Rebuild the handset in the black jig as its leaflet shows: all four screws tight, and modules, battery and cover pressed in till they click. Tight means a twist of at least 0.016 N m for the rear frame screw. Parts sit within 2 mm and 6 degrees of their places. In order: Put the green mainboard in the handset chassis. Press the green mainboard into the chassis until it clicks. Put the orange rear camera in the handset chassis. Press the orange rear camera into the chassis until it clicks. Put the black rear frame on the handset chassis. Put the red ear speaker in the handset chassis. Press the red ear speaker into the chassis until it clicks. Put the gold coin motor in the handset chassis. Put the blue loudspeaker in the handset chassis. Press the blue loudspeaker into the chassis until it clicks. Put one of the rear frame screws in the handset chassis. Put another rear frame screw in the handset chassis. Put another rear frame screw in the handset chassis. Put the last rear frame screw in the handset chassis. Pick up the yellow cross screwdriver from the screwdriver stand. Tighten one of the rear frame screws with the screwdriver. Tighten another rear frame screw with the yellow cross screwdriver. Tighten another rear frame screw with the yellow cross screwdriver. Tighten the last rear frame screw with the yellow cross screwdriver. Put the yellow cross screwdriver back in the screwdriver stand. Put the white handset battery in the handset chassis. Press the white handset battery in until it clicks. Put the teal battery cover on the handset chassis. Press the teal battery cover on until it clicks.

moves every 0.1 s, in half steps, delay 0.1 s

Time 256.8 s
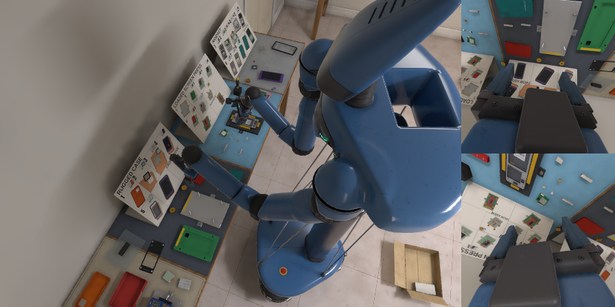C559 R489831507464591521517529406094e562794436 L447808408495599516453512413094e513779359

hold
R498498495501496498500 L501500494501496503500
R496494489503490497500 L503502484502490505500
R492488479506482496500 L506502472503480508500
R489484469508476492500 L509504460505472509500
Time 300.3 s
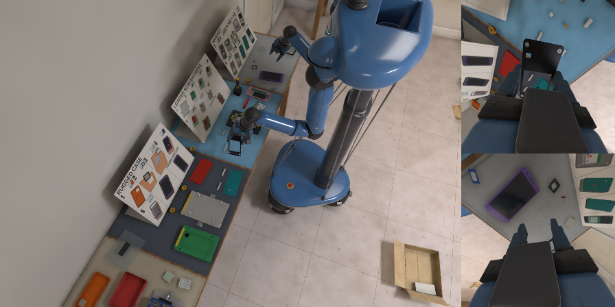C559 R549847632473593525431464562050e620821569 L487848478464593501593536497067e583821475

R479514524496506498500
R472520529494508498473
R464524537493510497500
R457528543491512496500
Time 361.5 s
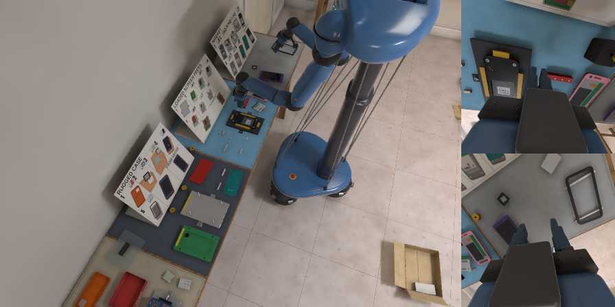C559 R555847650473593524565499576050e630807584 L496872559494600503537499593009e561804508

L521506533495500491500
L514506523496500494500
L510506513497500497500
L504504506499500497500
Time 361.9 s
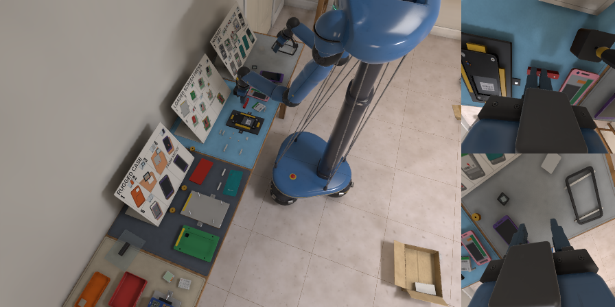C559 R555847650473593524565499576050e630807584 L501873566499600500537500593009e559803512

hold
hold
hold
hold
L501504498
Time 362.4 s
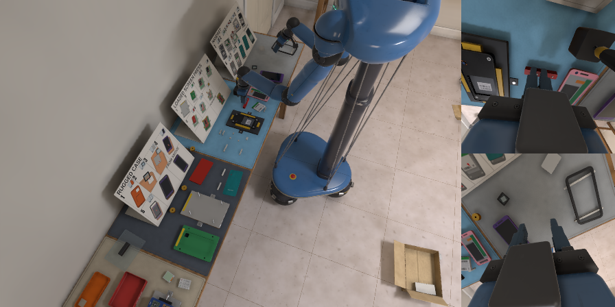C559 R555847650473593524565499576050e630807584 L501874566500600500537500593009e559803513

L503506499
L503510499
L500512500
L500510500
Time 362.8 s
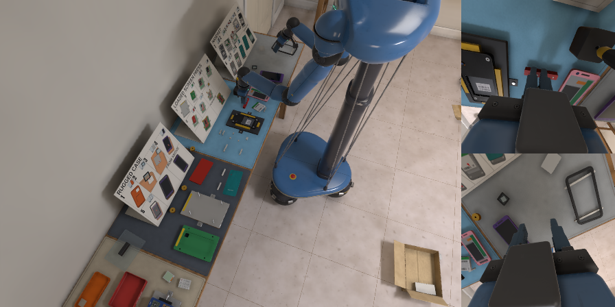C559 R555847650473593524565499576050e630807584 L501875566500600500537500593009e559803513

L500506500
hold
hold
L500498500500500500491
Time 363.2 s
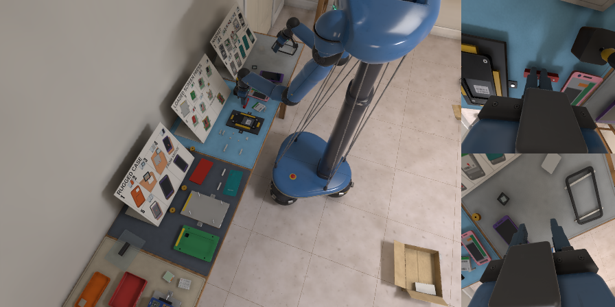C559 R555847650473593524565499576050e630807584 L501877566500600500537500593009e558803513

hold
L500500500
hold
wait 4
L500496500
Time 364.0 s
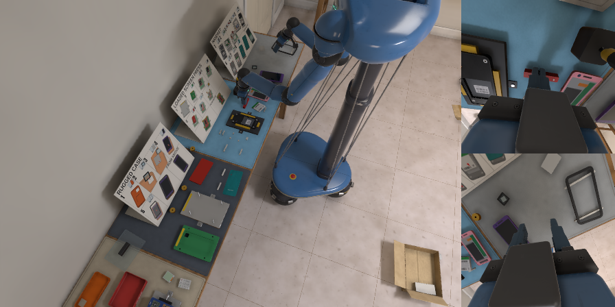C559 R555847650473593524565499576050e630807584 L501877566500600500537500593002e558803513

L500492500
L500490500
L501488498
L501486492503500503500
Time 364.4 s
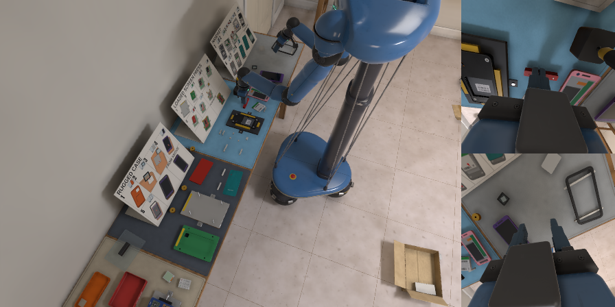C559 R555847650473593524565499576050e630807584 L501875566500600500537500593002e559803513

L504486482506500507500
L506486470508500508500
L508486462507500509500
L509488449507500509500
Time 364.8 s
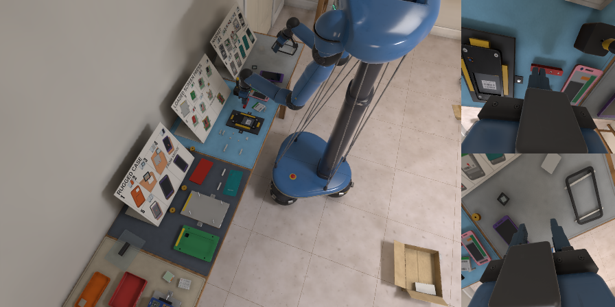C559 R555847650473593524565499576050e630807584 L502871560494600505537498593002e566806505

L511488439505500509500
L515492426503500508500
L518498418501500507500
L520502415499498502500
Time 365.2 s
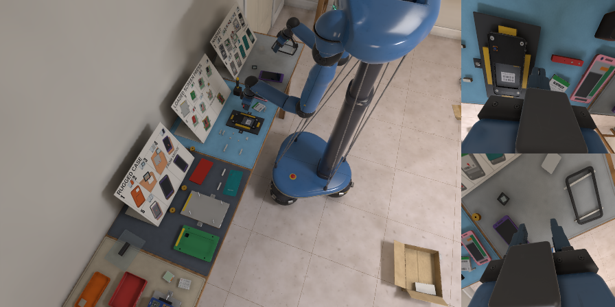C559 R555847650473593524565499576050e630807584 L505870547489599508537497593002e574807497

L521504417495498496500
L519506426492500492500
L517506435491500490500
L514504447491500490500
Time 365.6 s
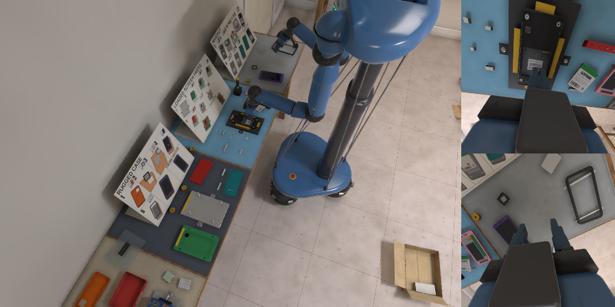C559 R555847650473593524565499576050e630807584 L510871528493600504537499593002e585808490

L511504459493500491500
L508504471495500491500
L506504481496500494500
L503504493497500497500
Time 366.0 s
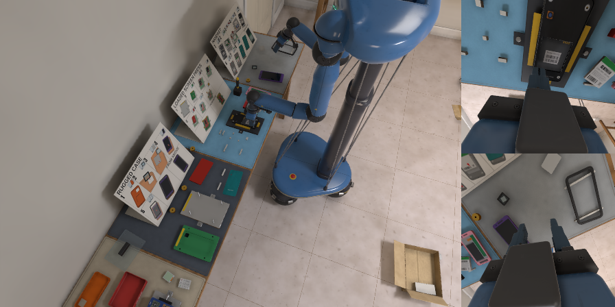C559 R555847650473593524565499576050e630807584 L512872521499600500537500593002e586807491

L501506498
L500506500
L500506500
hold
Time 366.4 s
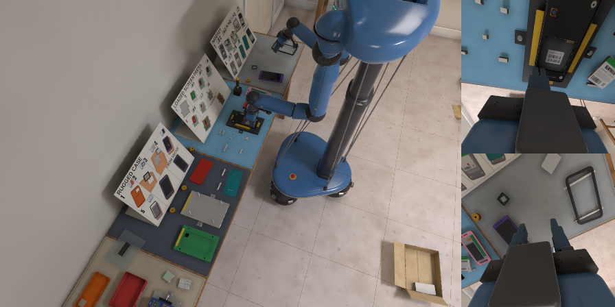C559 R555847650473593524565499576050e630807584 L512873521500600500537500593002e585808491

hold
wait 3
L498502499
L497504501
L499504502
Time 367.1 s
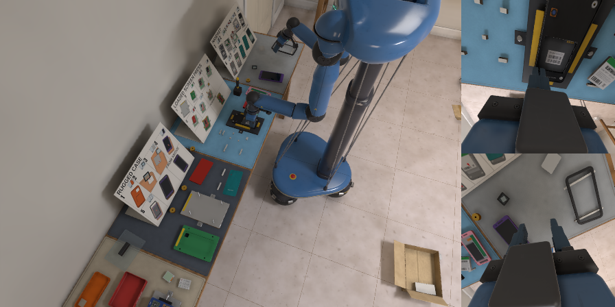C559 R555847650473593524565499576050e630807584 L511873521500600500537500593002e585808491

L500504500
L501504498
L500504500
L500504500
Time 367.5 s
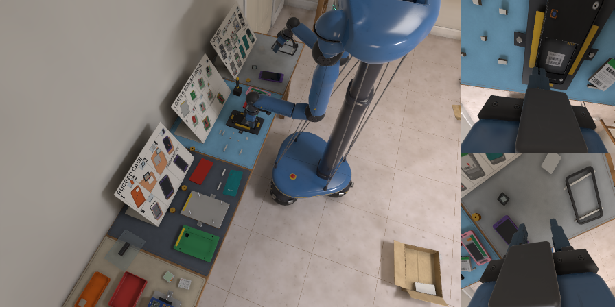C559 R555847650473593524565499576050e630807584 L511874521500600500537500593002e585808491

L500502500
hold
hold
hold
L500500500500500500510
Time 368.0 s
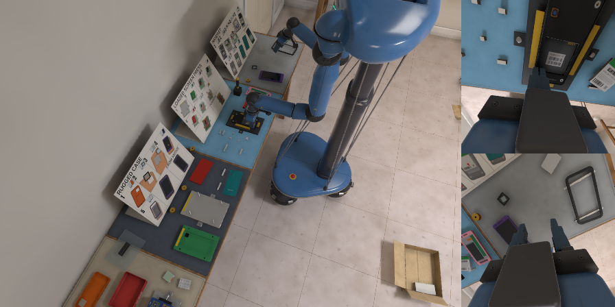C559 R555847650473593524565499576050e630807584 L511875521500600500537500593002e585808491

L500500500500500500507
hold
hold
hold
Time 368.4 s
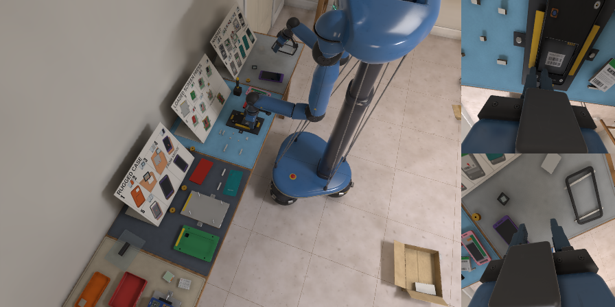C559 R555847650473593524565499576050e630807584 L511875521500600500537500593009e585808491

hold
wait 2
L499496502
L500490504502500501500
L496488514502500505500
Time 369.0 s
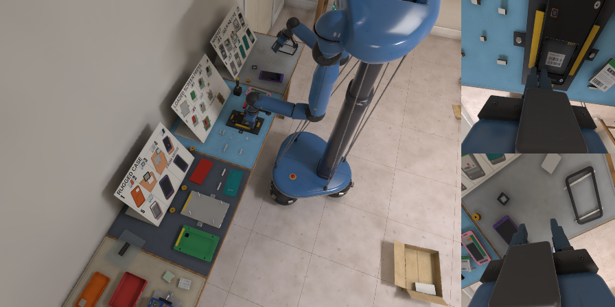C559 R555847650473593524565499576050e630807584 L511874521500600500537500593009e585808491

L494490524505500509500
L492488538507500509500
L489488550509500510500
L485490563508500512500
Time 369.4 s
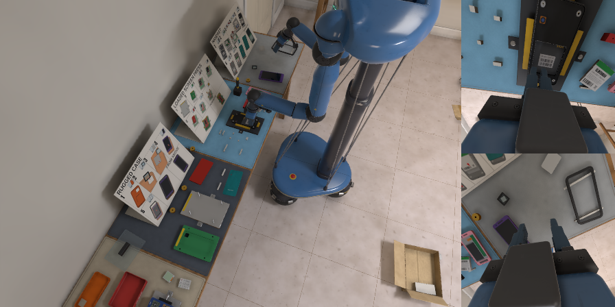C559 R555847650473593524565499576050e630807584 L510872528494600504537499593009e585808490

L485492574509500510500
L483494584508500508500
L482498592507500505500
L484504591501502498500
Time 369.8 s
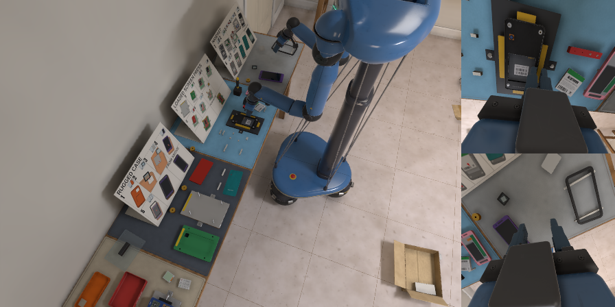C559 R555847650473593524565499576050e630807584 L506870545486599509537497593009e578808494

L487506584497502492500
L490504574496500489500
L491504561494500489500
L494506550491500490500
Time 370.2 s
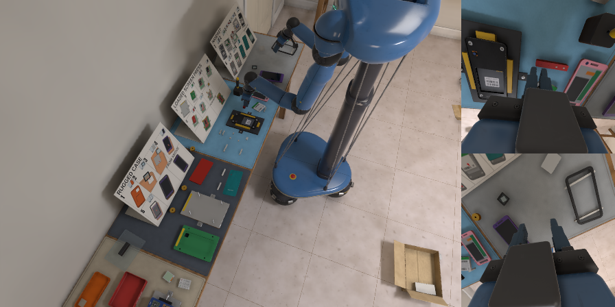C559 R555847650473593524565499576050e630807584 L503872563492599507537497593009e565805506

L497506538491500490500
L498504525493500491500
L500504515496500494500
L499504506
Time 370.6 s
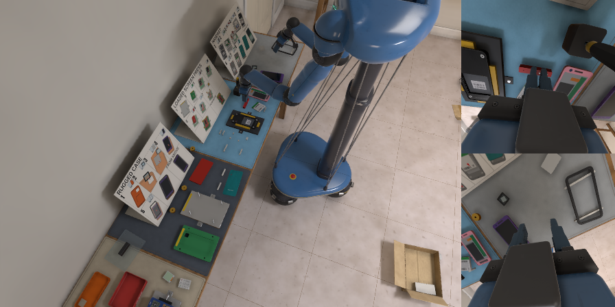C559 R555847650473593524565499576050e630807584 L503873570499600500537500593009e559803514

hold
L500500500500500500500
hold
hold
hold
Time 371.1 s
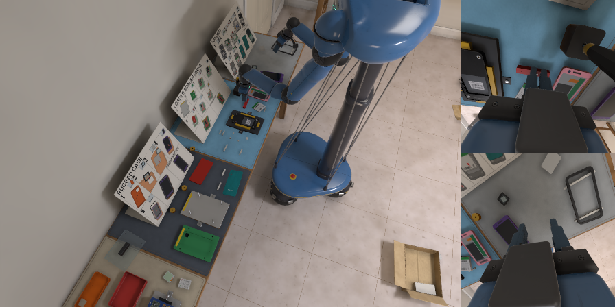C559 R555847650473593524565499576050e630807584 L503874571500600500537500593009e558802515

L501502498
L501506498
L500510500
L500510500
L500508500
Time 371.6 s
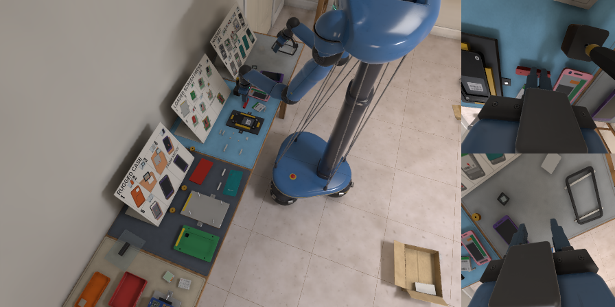C559 R555847650473593524565499576050e630807584 L503875571500600500537500593009e558802515

L502508501
hold
hold
L500498500500502500491
hold
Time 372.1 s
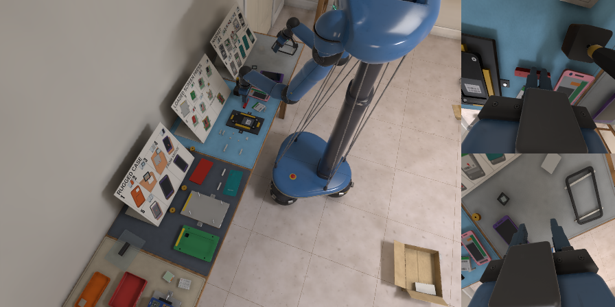C559 R555847650473593524565499576050e630807584 L503877571500600500537500593009e558802515

hold
hold
L500500500
hold
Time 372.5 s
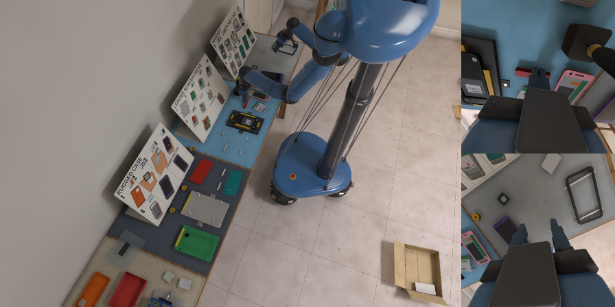C559 R555847650473593524565499576050e630807584 L503877571500600500538500593002e558802515

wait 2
L500496500
L500492500
L501490498
L501488498
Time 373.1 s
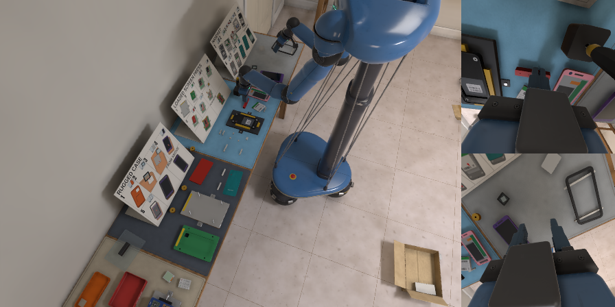C559 R555847650473593524565499576050e630807584 L503875571500600500538500593002e558802515

L501486492502500501500
L506486481505500504500
L512486468506498507500
L516486459506498507500
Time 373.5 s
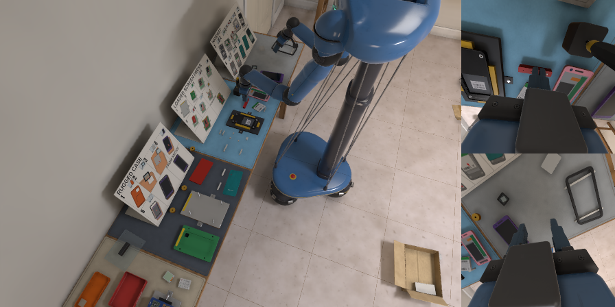C559 R555847650473593524565499576050e630807584 L504873568498600502537499593002e563805510

L519486447504500506500
L523490436503500503500
L527496427
L530502421
